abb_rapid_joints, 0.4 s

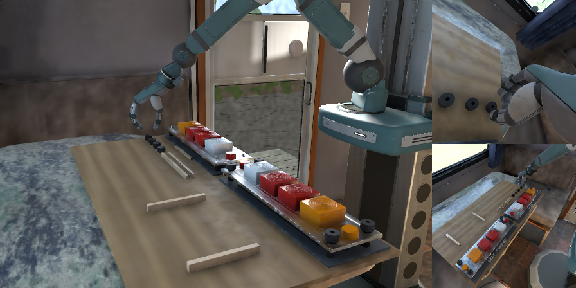R joints 27 36 96 12 0, 630 -277 375, 0 0 -100, 89 -46 0, 32, tips 15 23 125, 24 70 126, 6 71 125. Torso joints 488. Base. Camera 941 862 681, -41 -86 -30, -90 43 0
MoveAbsJ [27.3,35.7,95.7,11.6,0.2], vmax, fine, tool0;
g_MoveTo 32.3;
Set_thumb [14.9,23.2,124.7];
Set_index [23.6,70.2,125.5];
Set_middle [5.9,70.7,125.3];
Set_torso [487.5];
Set_base [0.0,0.0,0.0];

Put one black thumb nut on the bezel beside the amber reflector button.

MoveAbsJ [27.2,36.5,95.8,10.6,0.3], vmax, fine, tool0;
g_MoveTo 32.0;
Set_thumb [14.9,23.2,123.9];
Set_index [23.6,70.1,125.6];
Set_middle [5.9,70.6,125.4];
